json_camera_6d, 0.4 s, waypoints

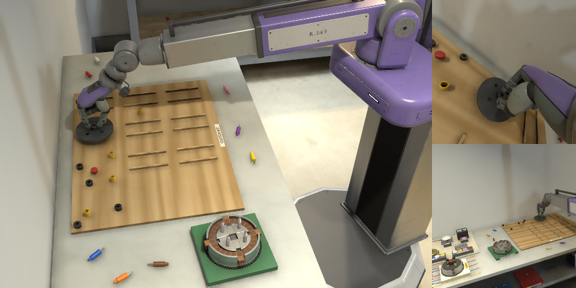R -340 -56 1472, 0 75 67, -98 12 -14, 0, tips 15 36 121, 16 67 123, 7 32 72, -8 28 66, -16 31 57. Base. Camera 1847, 0 -74 -67
{"arm": {"position": [-0.340, -0.056, 1.472], "rotation": [0.182, 0.655, -0.734, -0.983, 0.119, -0.137], "gripper": 0.000, "thumb": [0.015, 0.036, 0.121], "index": [0.016, 0.067, 0.123], "middle": [0.007, 0.032, 0.072], "ring": [-0.008, 0.028, 0.066], "little": [-0.016, 0.031, 0.057]}, "base": [0.000, 0.000, 0.000]}

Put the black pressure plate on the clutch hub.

{"arm": {"position": [-0.322, -0.097, 1.410], "rotation": [0.190, 0.654, -0.732, -0.982, 0.126, -0.143], "gripper": 0.000, "thumb": [0.017, 0.049, 0.115], "index": [0.018, 0.053, 0.120], "middle": [0.007, 0.032, 0.071], "ring": [-0.008, 0.028, 0.063], "little": [-0.016, 0.030, 0.057]}, "base": [0.000, 0.000, 0.000]}
